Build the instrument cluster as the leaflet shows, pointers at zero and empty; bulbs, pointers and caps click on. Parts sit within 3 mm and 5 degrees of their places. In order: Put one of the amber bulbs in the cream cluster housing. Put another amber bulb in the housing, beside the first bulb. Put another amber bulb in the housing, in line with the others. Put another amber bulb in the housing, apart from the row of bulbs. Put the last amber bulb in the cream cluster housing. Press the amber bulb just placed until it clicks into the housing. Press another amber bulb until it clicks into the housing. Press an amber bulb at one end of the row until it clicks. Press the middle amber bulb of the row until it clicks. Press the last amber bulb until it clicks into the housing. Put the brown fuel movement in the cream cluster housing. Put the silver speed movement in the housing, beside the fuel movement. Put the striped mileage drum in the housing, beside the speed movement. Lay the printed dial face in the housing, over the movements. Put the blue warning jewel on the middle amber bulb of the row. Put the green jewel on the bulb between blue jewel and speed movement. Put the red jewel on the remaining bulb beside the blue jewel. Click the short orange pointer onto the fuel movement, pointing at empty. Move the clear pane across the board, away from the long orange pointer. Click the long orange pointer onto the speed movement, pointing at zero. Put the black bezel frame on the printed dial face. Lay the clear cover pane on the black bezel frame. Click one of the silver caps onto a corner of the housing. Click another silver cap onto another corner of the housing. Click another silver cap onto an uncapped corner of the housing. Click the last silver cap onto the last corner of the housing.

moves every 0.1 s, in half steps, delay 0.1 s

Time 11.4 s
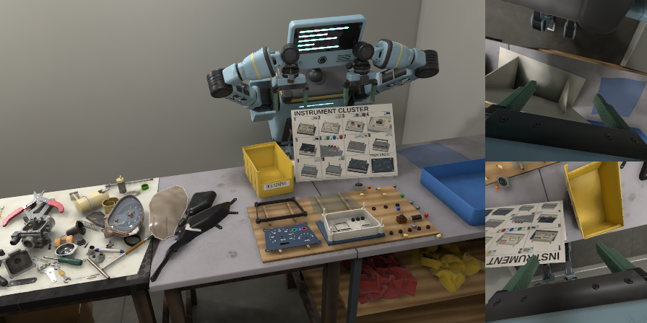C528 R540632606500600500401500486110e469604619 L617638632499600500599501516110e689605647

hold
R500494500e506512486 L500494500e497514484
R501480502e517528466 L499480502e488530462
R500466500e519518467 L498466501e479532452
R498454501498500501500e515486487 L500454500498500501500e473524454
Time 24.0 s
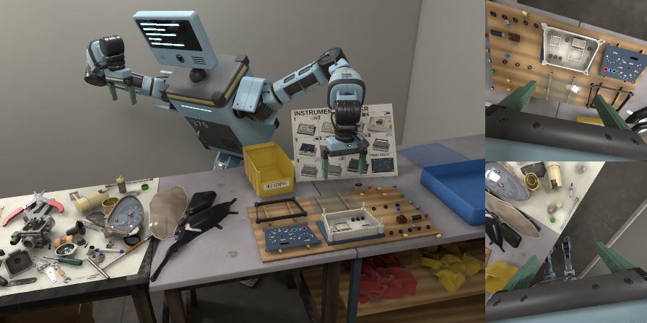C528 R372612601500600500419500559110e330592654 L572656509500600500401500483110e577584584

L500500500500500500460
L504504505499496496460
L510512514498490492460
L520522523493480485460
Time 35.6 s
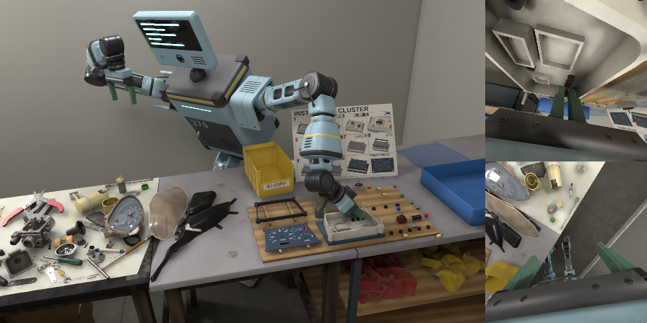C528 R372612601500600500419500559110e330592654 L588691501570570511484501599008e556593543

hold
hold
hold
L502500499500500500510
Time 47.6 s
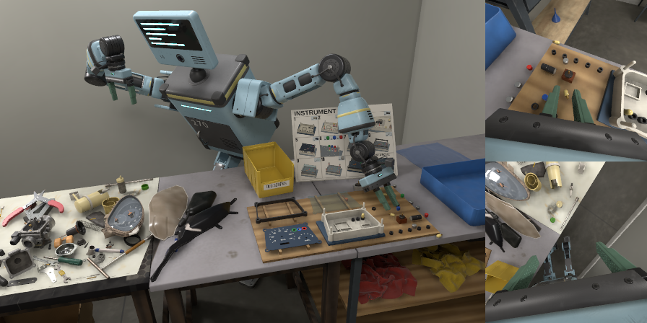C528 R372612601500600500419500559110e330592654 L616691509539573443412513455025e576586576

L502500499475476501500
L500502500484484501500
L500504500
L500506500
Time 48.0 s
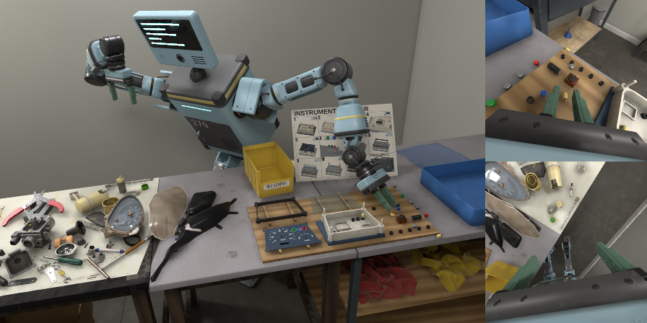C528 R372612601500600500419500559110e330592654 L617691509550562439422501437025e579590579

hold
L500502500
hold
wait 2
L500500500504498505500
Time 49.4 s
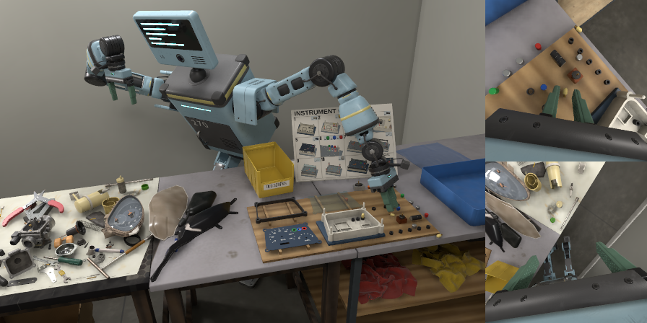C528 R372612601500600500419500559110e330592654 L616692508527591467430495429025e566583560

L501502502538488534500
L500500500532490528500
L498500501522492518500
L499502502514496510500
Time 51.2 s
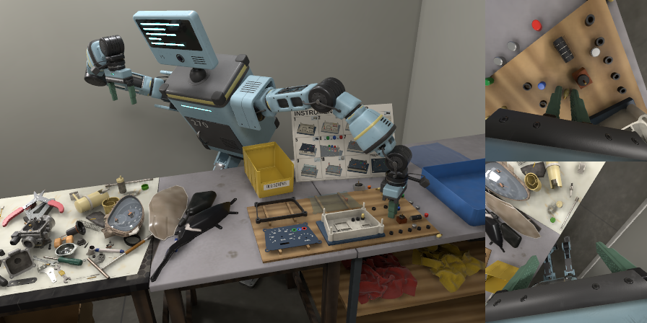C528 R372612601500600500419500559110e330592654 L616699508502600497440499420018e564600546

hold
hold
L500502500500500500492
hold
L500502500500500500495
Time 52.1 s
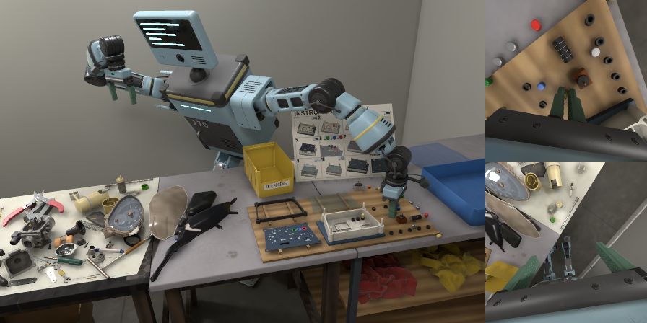C528 R372612601500600500419500559110e330592654 L616699508503600498439500420009e564601546

L499486502500506500497
L499474502500514500497
L497468503498526501497
L495480504500530500497
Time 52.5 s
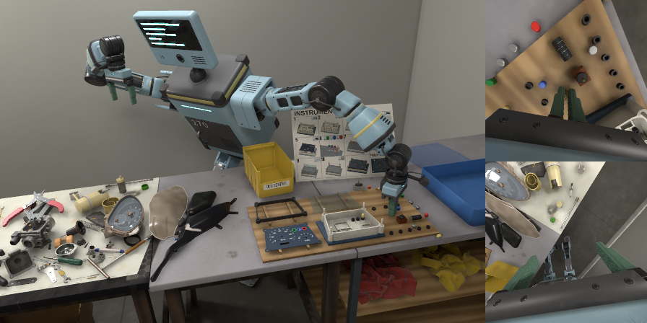C528 R372612601500600500419500559110e330592654 L616695508503600497433500426009e563597548

L497506503500524500497
L498526501500514500497
L501530502500506500500
L500520500
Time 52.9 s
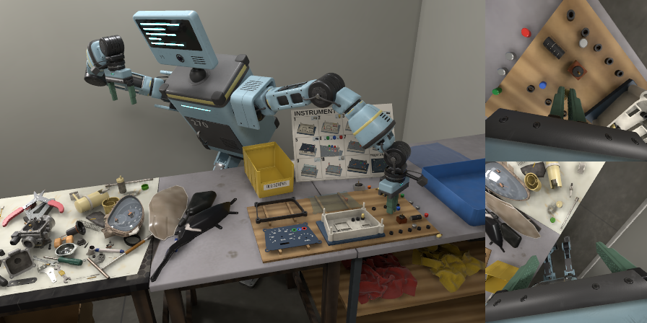C528 R372612601500600500419500559110e330592654 L615696509502600497423500436009e564597548

L500508500
hold
L500500500
hold
L500500500500500500510
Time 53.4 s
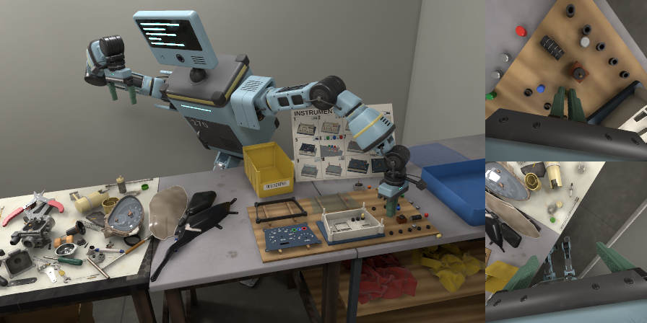C528 R372612601500600500419500559110e330592654 L615699509502600497422500437009e565599548

L500500500
hold
hold
L500494500
L500482500
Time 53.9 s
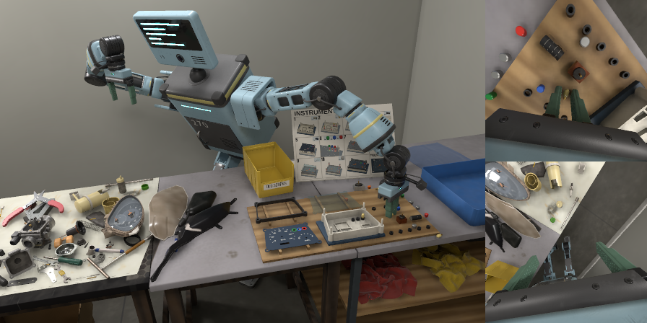C528 R372612601500600500419500559110e330592654 L615699509502600497422500437019e565599548

L499470498494500495500
L500464500486500490500
L502470499475500480500
L502484499463500469500
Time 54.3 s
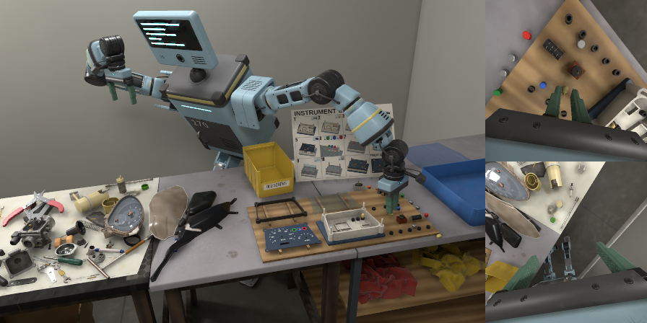C528 R372612601500600500419500559110e330592654 L615693509506599492422499437019e563592550

L502496501458500465500
L502498501460500466500
L504500501463500469500
L504500501463498467500e556518579
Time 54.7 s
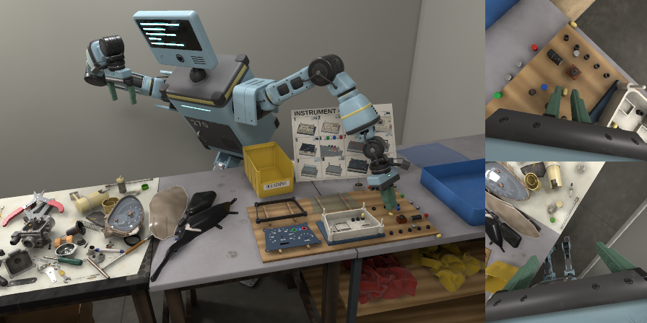C528 R372612601500600500419500559110e330592654 L616691509529589464422499437019e566582562

L502500499460498466500
L501498498466500473500
L501500498478500482500
L501502498487500491500
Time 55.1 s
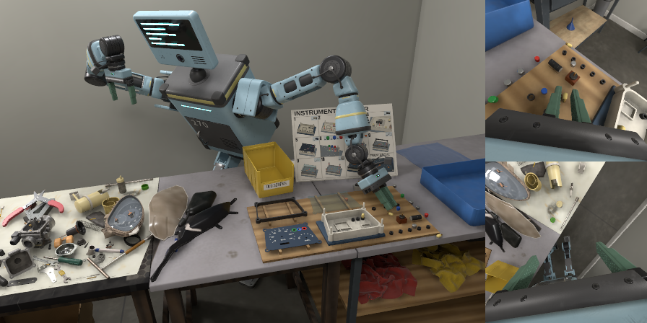C528 R372612601500600500419500559110e330592654 L617691509547567443423500437019e578588578

L499506498495500497500
L500506500
hold
hold
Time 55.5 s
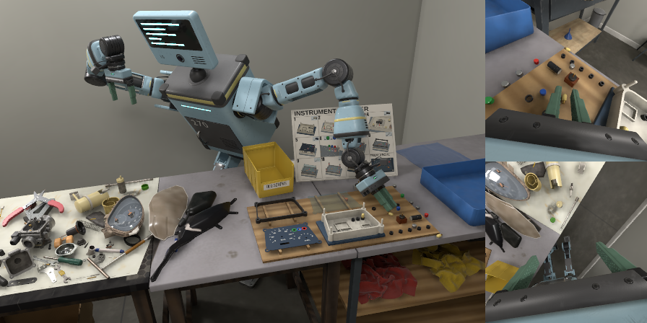C528 R372612601500600500419500559110e330592654 L617692509550562439423500436019e580592579

hold
hold
L499510498500502500500
L499520498500504500500
L499522498
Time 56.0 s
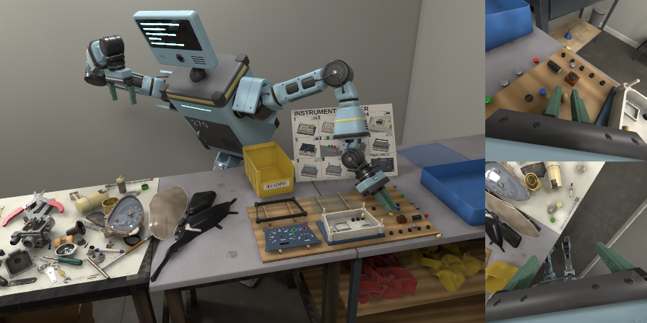C528 R372612601500600500419500559110e330592654 L617694509549562439422500437019e580592579

L500516500
L500512500
L500508500
hold
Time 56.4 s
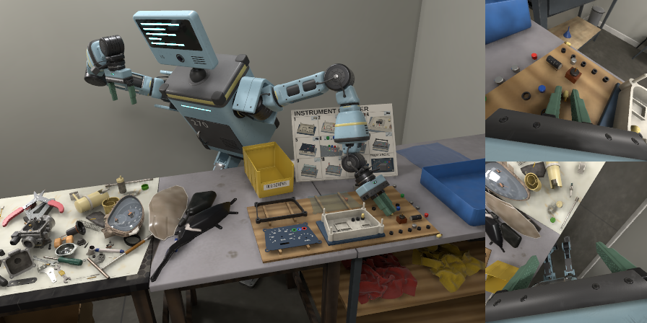C528 R372612601500600500419500559110e330592654 L617697509549561438422500438019e581595578

hold
L498502501502500499492
hold
L500502500501500502496
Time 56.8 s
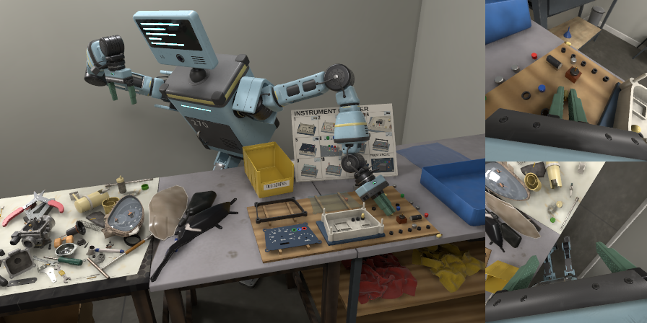C528 R372612601500600500419500559110e330592654 L616697509549561438422500438011e581596577

hold
hold
L500492500
L497480497501500504497
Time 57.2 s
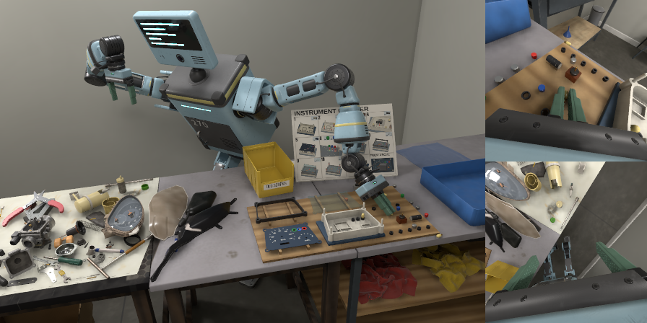C528 R372612601500600500419500559110e330592654 L616697509549562438422500438009e581595578

L487458491500496515497
L474446489502492527497
L457450482505490542497
L444462473508486554497
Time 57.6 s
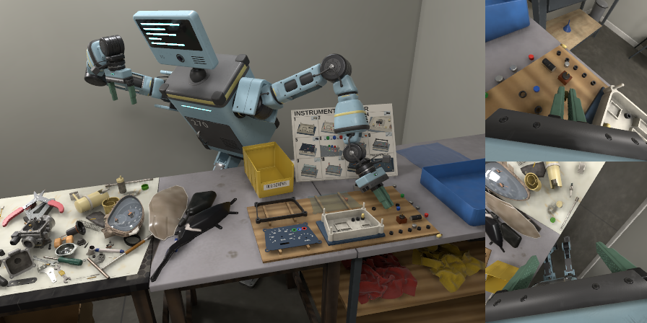C528 R372612601500600500419500559110e330592654 L610687506538572442426485434009e576584580

L436480469510482560497
L431494467512480561497
L431500467516478560497
L432500469519476561497
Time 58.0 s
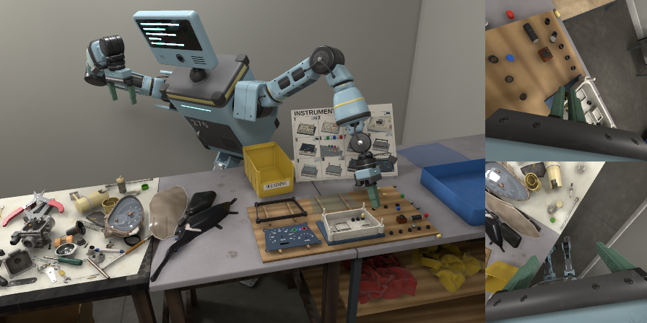C528 R372612601500600500419500559110e330592654 L595684499509588453450464422009e565577566

L432500469521476561497
L432500469524476558497
L432502471528476556497
L432500471530476556497
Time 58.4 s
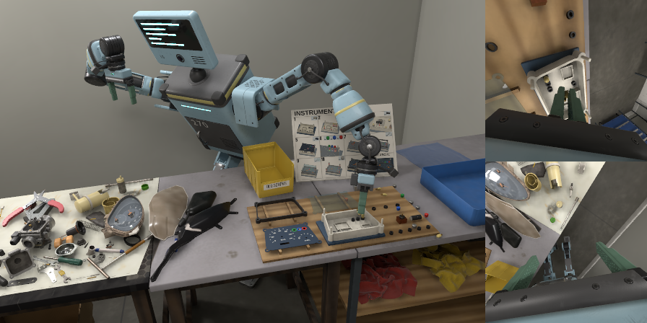C528 R372612601500600500419500559110e330592654 L582684493480592467479463410009e559579556

L434502470531476553497
L434500470532476551497
L442500474532480544497
L452502479528486537497
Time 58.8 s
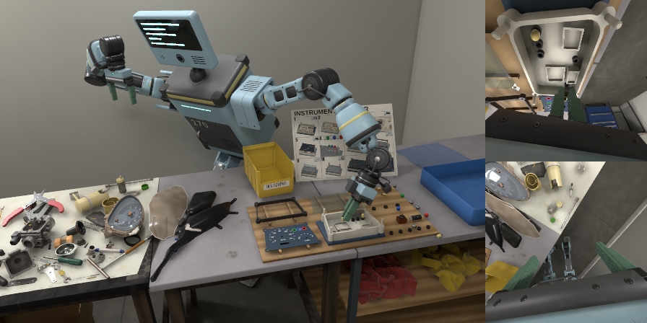C528 R372612601500600500419500559110e330592654 L566684485447583484509487401009e558594545

L469512487520490525497
L483520493510494514500
L491524497504496507500
L498522499
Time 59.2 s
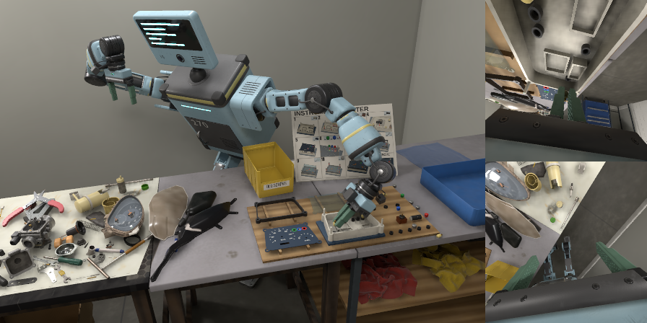C528 R372612601500600500419500559110e330592654 L561688483437577489515499401009e561603542

L500514500
hold
hold
hold
hold
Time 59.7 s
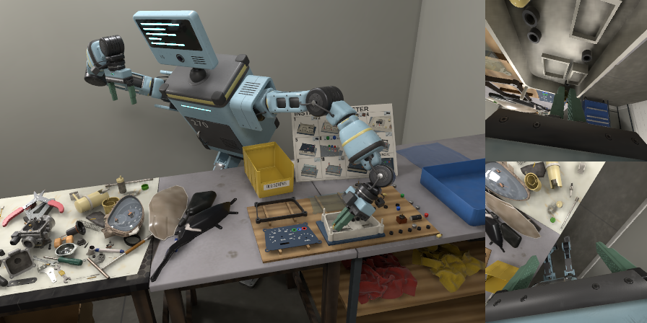C528 R372612601500600500419500559110e330592654 L561689483437577489516499401009e561604542

L503490503499502496500
L505480511497502490500
L513480528492504480500
L524486545486508467500
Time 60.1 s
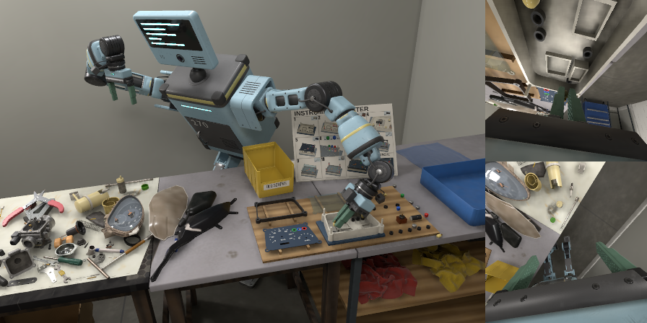C528 R372612601500600500419500559110e330592654 L562687486443581487514494401009e559596544

L535492560483512453500
L543498573482514443500
L546500580484516440500
L546500582485516438500
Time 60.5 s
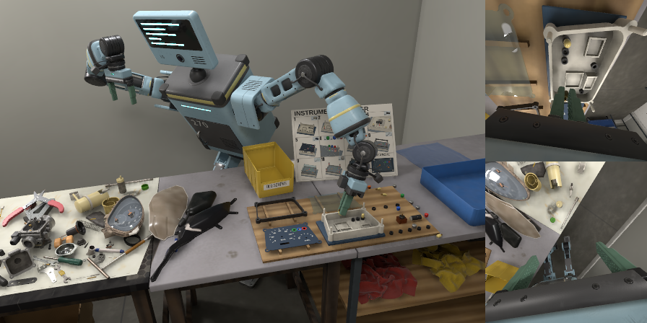C528 R372612601500600500419500559110e330592654 L570686499472594480501479402009e553580549

L546500580487516437500
L546500582491516436500
L548502581493516435500
L547502580495516435500
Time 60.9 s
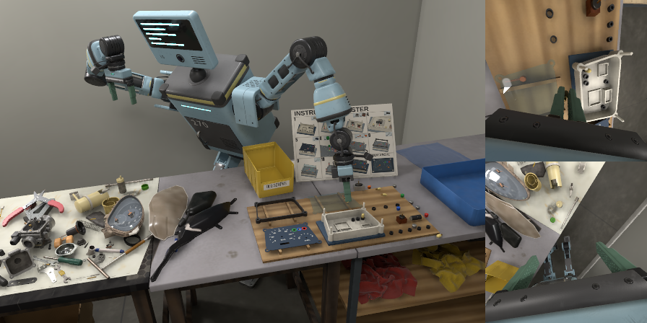C528 R372612601500600500419500559110e330592654 L582686520521593470474476406009e551566563

L545500578497514436500
L544500574498512438500
L539508565499512444500
L535518558501510449500
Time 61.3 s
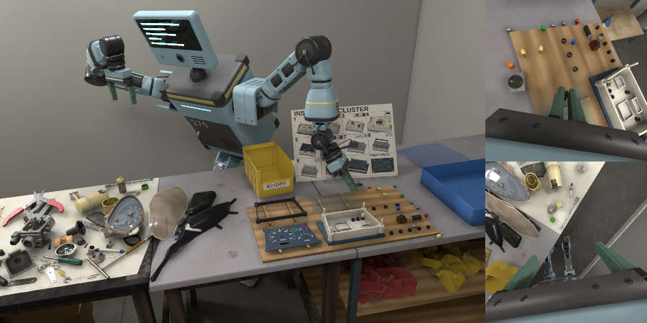C528 R372612601500600500419500559110e330592654 L590686534553577465458488410009e555567566

L526534542501506462500
L514548525499502477500
L508544512498500488500
L503532503
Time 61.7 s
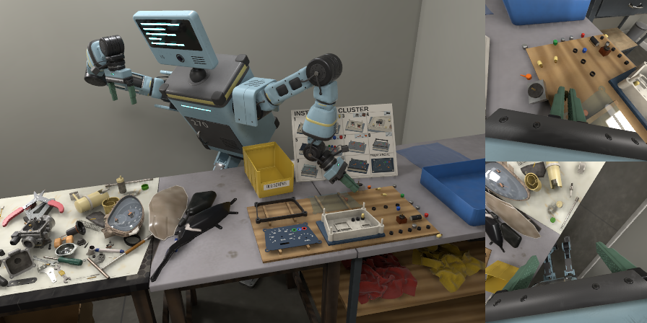C528 R372612601500600500419500559110e330592654 L595695543569562463453499412009e565585557

L500516500
L500506500
hold
hold
L500500500500500500510
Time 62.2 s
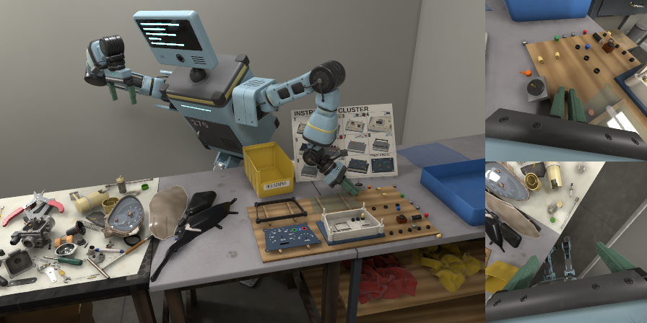C528 R372612601500600500419500559110e330592654 L595697543569562463453499412009e566587556

hold
hold
hold
L500498500
L500490500502500501500
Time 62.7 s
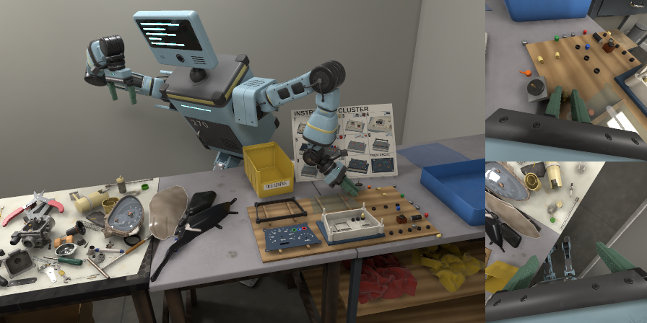C528 R372612601500600500419500559110e330592654 L595697543569562463453499412019e566588556

L500480500504502501500
L500470500511508503500
L500464500520516504500e465442517
L498476501530524508500
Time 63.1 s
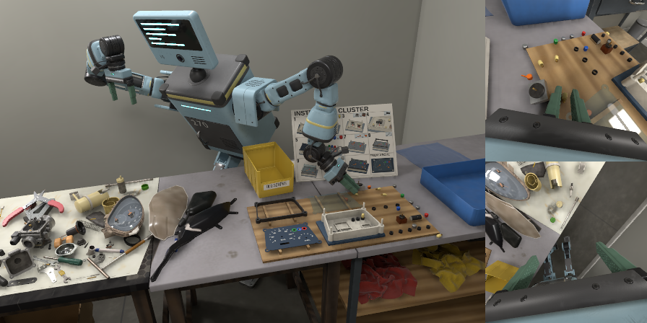C528 R372612601500600500419500559110e330592654 L595693543568564464451503413019e562582557

L498490501538532509500
L500498500543540512500
L499500498544542514500
L498500501540544515500
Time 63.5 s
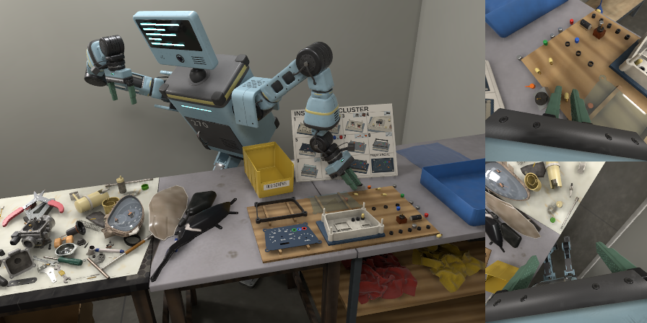C528 R372612601500600500419500559110e330592654 L595690543555577469431521431019e554572559

L498500501538548515500
L500500500534548517500
L500500500532550517500
L499500502529552518500
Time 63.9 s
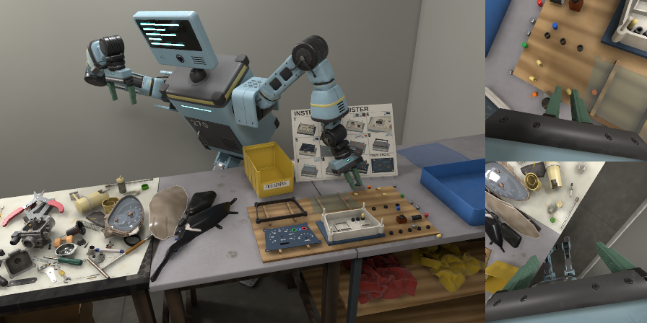C528 R372612601500600500419500559110e330592654 L595690543536591477410528468019e552567563

L498500501527552519500
L498500501524552522500
L498500501522552523500
L498500501518554524500
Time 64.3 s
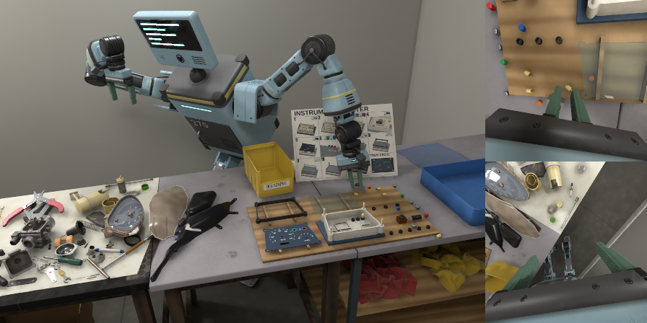C528 R372612601500600500419500559110e330592654 L595690543512599488402514516019e566570581

L499502502515554527500e552544555
L498502501511554528500
L498500501509554529500
L498500501505556530500
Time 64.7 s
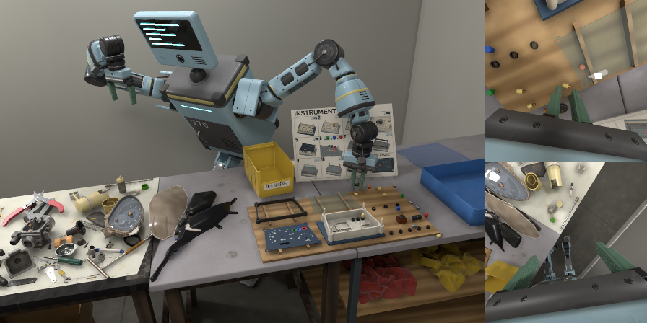C528 R372612601500600500419500559110e330592654 L595690544490599498417492555019e577581591

L498500501503554530500
L498502501499554532500
L498502501496552535500
L498500501494550535500
